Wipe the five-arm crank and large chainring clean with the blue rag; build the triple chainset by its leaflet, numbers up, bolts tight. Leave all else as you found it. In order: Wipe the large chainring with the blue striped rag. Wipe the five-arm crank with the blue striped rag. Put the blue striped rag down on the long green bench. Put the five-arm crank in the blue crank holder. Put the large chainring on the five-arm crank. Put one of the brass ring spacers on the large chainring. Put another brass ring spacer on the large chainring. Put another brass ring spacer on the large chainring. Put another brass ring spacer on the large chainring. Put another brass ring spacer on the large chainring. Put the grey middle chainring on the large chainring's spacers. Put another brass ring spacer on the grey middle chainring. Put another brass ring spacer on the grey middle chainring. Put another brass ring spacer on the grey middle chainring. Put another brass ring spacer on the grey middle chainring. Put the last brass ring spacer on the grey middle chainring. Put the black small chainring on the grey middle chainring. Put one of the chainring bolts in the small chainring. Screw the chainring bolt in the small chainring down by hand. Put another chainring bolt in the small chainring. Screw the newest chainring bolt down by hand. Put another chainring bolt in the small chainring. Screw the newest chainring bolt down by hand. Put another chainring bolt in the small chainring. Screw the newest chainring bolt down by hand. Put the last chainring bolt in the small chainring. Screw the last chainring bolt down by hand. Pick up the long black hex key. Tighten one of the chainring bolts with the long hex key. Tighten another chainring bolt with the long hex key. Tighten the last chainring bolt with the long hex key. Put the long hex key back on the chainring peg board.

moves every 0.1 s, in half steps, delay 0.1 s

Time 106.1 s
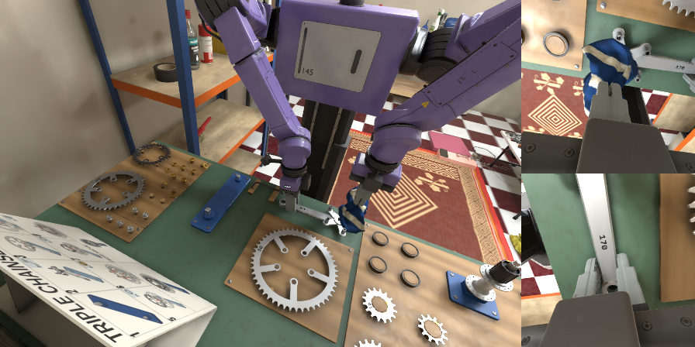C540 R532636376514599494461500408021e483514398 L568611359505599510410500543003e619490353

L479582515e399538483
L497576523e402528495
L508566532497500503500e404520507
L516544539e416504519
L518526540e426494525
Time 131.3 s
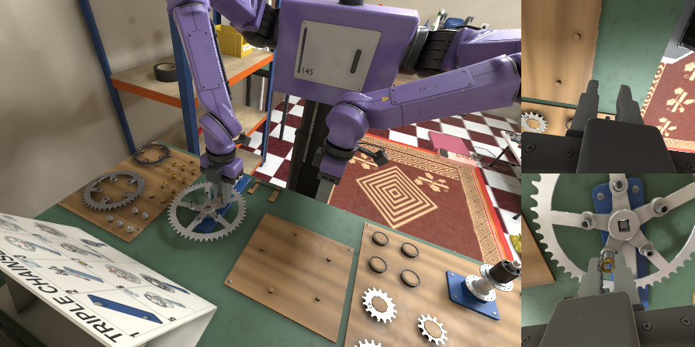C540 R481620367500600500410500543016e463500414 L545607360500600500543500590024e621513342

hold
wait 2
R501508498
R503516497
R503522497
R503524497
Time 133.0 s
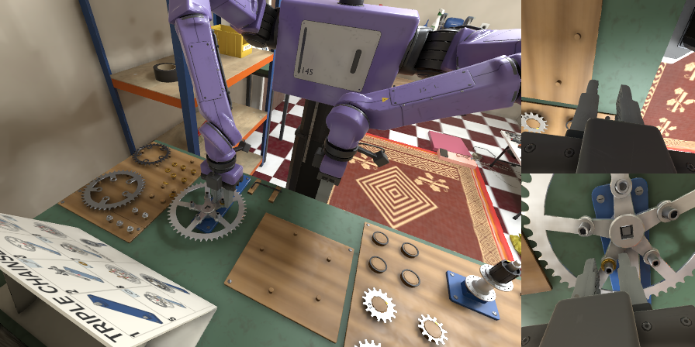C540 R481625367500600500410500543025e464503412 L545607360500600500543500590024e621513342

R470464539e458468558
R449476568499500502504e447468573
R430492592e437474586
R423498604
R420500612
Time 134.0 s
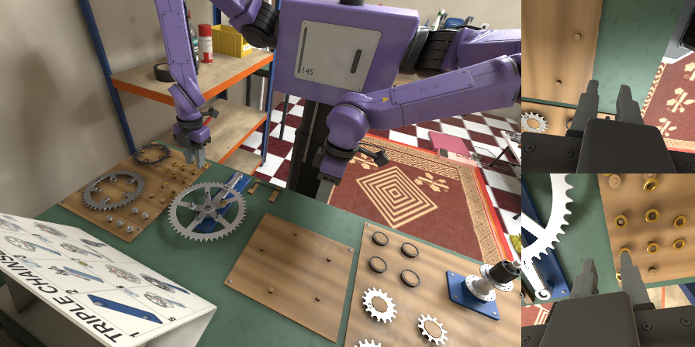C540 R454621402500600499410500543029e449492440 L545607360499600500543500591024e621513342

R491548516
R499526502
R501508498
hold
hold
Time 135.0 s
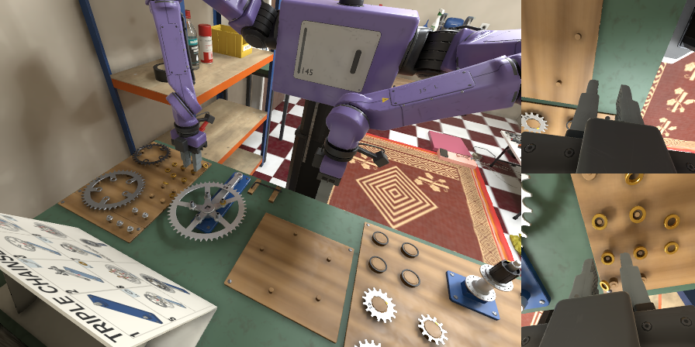C540 R452628406500600500410500543029e447496438 L545607360500600500543500590024e621513342

hold
hold
R503514497
R504526500501500498500
R504532500
R503526499
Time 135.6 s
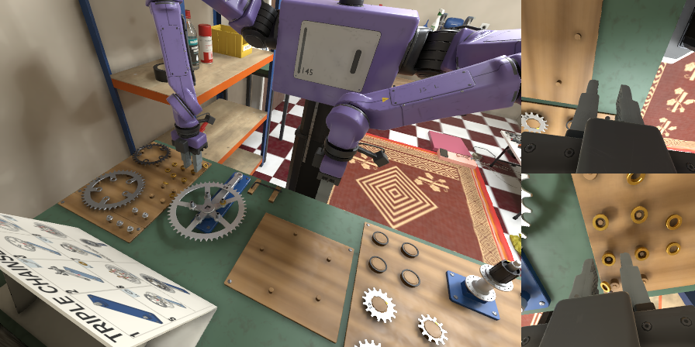C540 R452630406500600500410500543029e447497437 L545607360500600500543500590024e621513342

R503516497
R503508499499500502471
Re482512521
hold
hold
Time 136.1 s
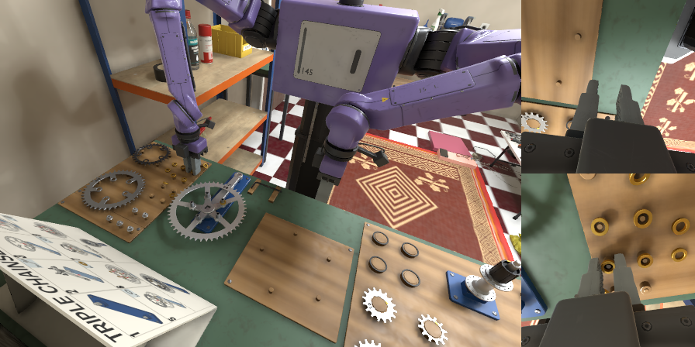C540 R452633406500600500410500543017e447499434 L545607360500600500543500590024e621513342

R503498499
R504482500
R506460496
R513438486
R520430467
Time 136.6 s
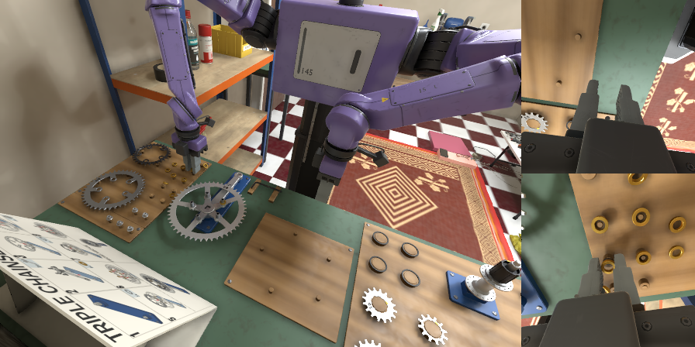C540 R452630406500600500410500543017e447497437 L545607360500600500543500590024e621513342

R537446433
R553468401e506510470
R565490378e511528439
R571498369e515536430
R572502367
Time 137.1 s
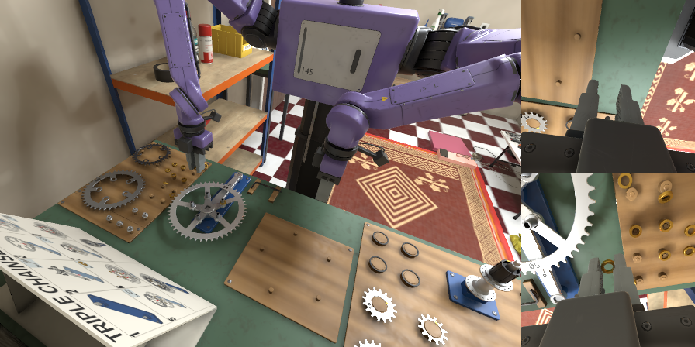C540 R460620392499600500410499543017e451494434 L545607360500600500543500590024e621513342

R571500369
R568502377
R565502384
R552506403498500499500
R542506422e510538472
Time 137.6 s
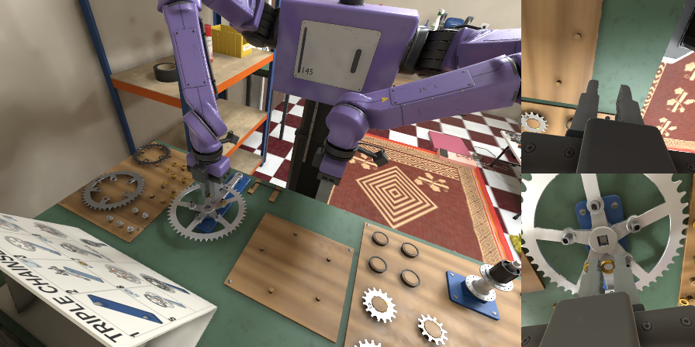C540 R474620365500600501410499543017e461501415 L545607360500600500543500590024e621513342

R524506454
hold
R502502494
R501502498
hold
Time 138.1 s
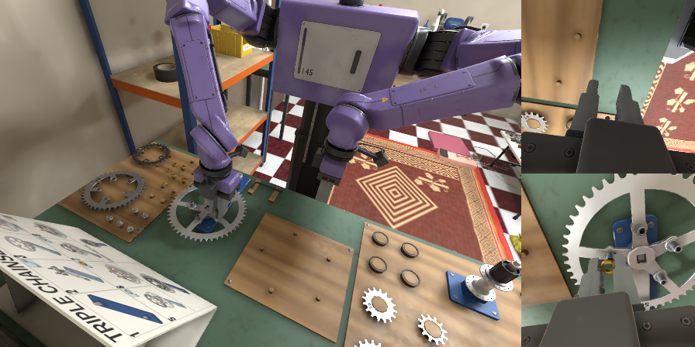C540 R479620355500600500410500543017e464506410 L545607360500600500543500590024e621513342

R501504498
R499510497
R496516498
R496520498
R499522497
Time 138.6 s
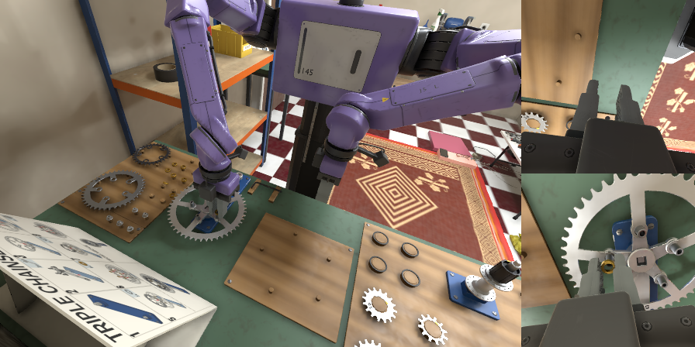C540 R479622354500600500410500543017e464507410 L545607360500600500543500591024e621513342

R501522498
R503520499
R503514499
R503508499500500500510
R503504499500500500508
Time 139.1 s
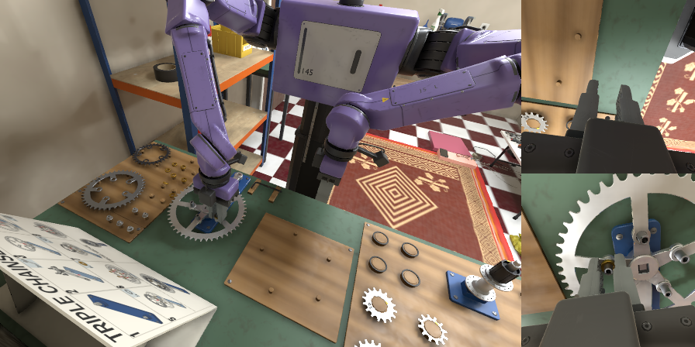C540 R479625354500600500410500543017e465509408 L545607360500600500543500591024e621513342

hold
hold
R501498498
R497482507
R488464519
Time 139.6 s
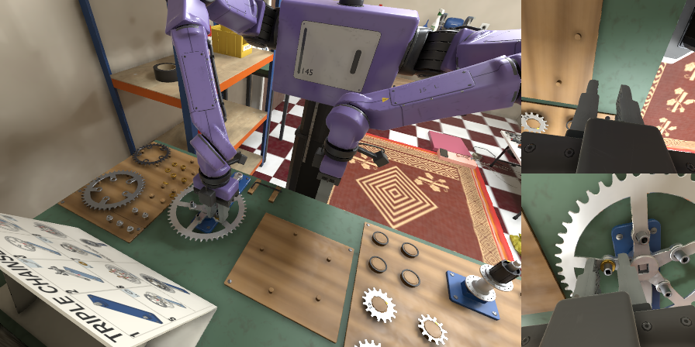C540 R479625354500600500410500543025e465510408 L545607360500600500543500590024e621513342

R468462549
R447474579500500500504e440458574
R430492607e429464589
R423500619e425472599
R421502625502500501500e431474605
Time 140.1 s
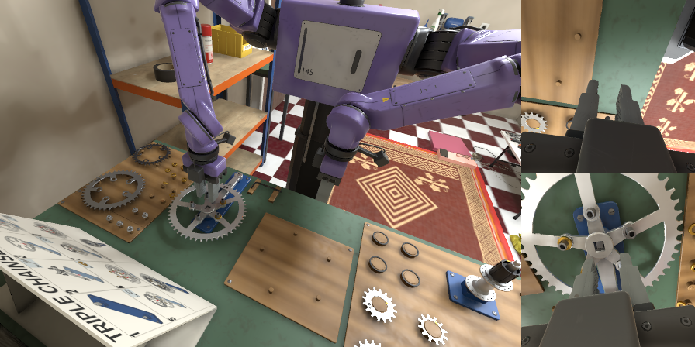C540 R469619369500600499410500543029e458501418 L545607360500600500543500590024e621513342

R421502625e435480612
R421502625e439486618
R421502625e443492624
R421508625e449500624
R427518617e456512614
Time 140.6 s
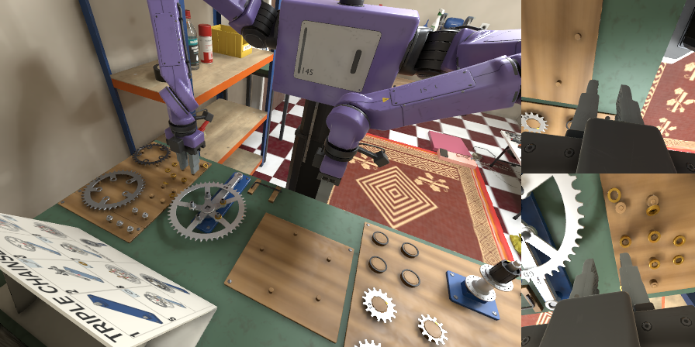C540 R451619396500600499410500543029e447495439 L545607360499600500543500590024e621513342

R448540587e464528569
R472558551e470540524
R489552521
hold
hold
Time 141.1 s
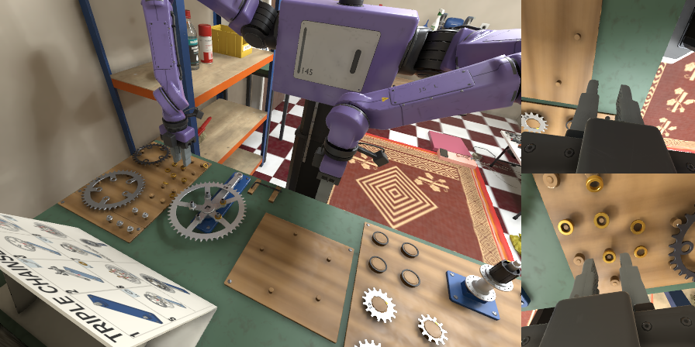C540 R442628410500600500410500543029e442498450 L545607360500600500543500590024e621513342

hold
hold
hold
R503512497
R503524497
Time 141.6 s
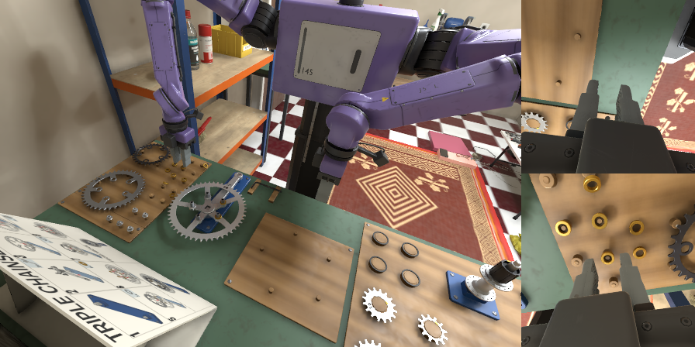C540 R442628411500600500410500543029e442499449 L545607360500600500543500590024e621513342

R503528499
R503526499
hold
R504508500500500500471
hold
